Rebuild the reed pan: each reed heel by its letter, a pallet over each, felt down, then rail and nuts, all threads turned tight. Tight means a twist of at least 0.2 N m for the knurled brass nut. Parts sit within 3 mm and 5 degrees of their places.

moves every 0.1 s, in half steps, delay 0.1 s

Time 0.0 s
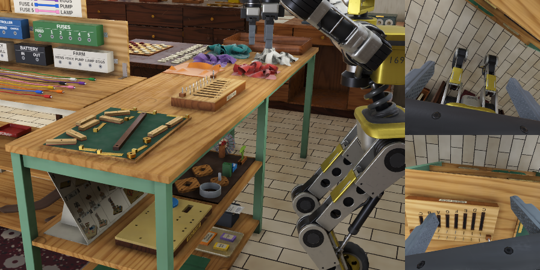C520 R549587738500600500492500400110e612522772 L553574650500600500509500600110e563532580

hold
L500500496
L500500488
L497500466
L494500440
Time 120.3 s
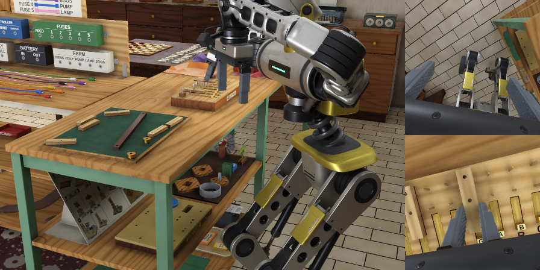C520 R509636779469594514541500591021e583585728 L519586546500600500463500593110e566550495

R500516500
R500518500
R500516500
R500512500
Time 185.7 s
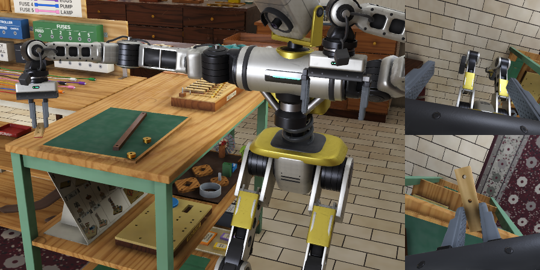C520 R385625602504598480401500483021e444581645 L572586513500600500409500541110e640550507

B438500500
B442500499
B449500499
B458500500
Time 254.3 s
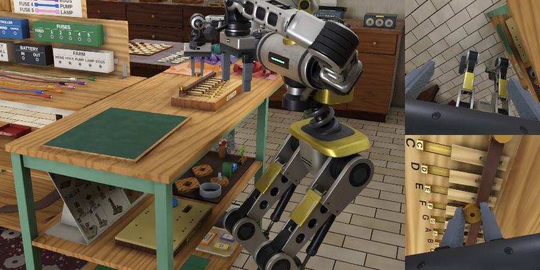C520 R499627767500600504400500497024e571575758 L523586571500600500462500593110e570550520

R538498629502486500500e500500500
R538500627504484500500e486500504
R536500625504484500500e472504509
R534500619502486500500e462506509
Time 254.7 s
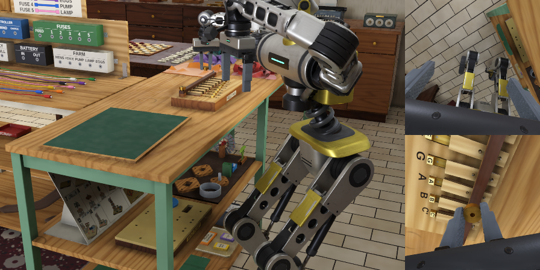C520 R509627798499600505401500485024e570576759 L523586571500600500462500593110e570550520

R527500599502490500500
R520500575504492500500
R509498546504494500500
R503500522
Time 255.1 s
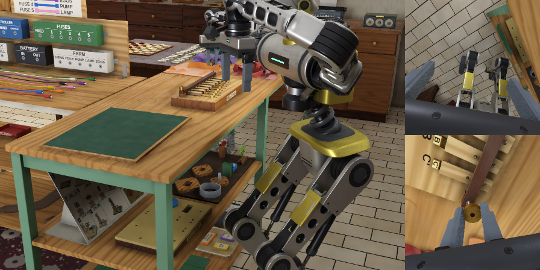C520 R515627818498600506402500478024e562576760 L523586571500600500462500593110e570550520

hold
R498500502
hold
hold
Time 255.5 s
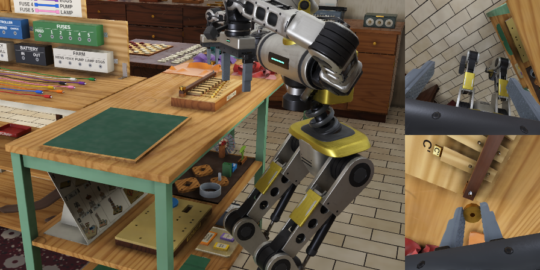C520 R515627819499600506403500478024e561576760 L523586571500600500462500593110e570550520

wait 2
R500500494496500500500
R502502488494500498500
R504506486492500498500
R506510486492500498500
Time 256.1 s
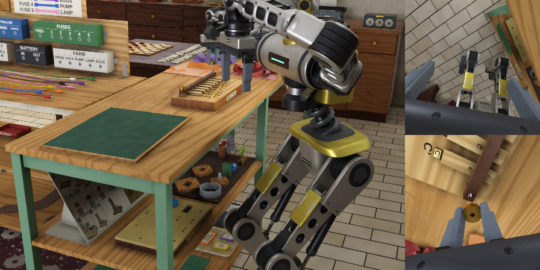C520 R515627818499600503403500478024e561576760 L523586571500600500462500593110e570550520

R504516490
R502522496
R500520498
R500514500
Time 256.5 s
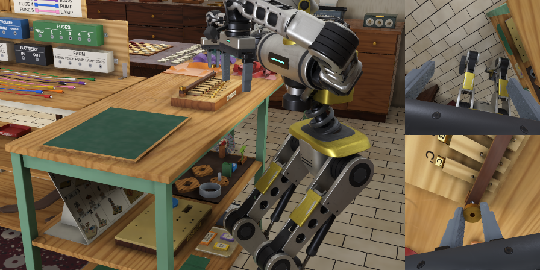C520 R516631816500600500403500478024e562578760 L523586571500600500462500593110e570550520

R500508500
R500508500
R500512500
R500514500
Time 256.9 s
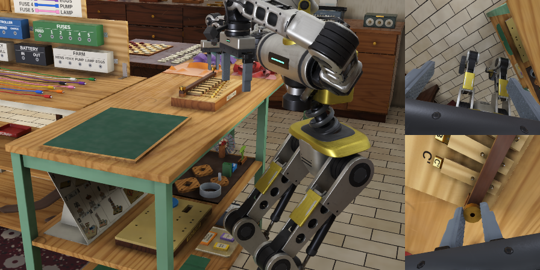C520 R516633816500600500403500478024e562578760 L523586571500600500462500593110e570550520

R500510500
hold
hold
R500506502500544500500e498506502
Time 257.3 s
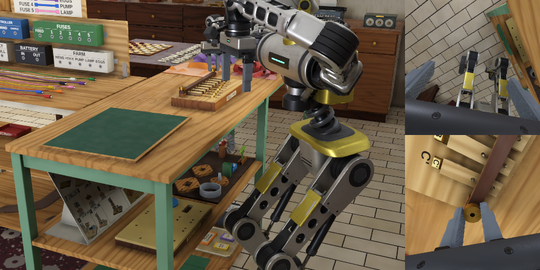C520 R516635816500600500403500478024e562579760 L523586571500600500462500593110e570550520

R500506502500590500500
R500506502500608500500
R500506502500608500500e500502500
R500506500500610500500
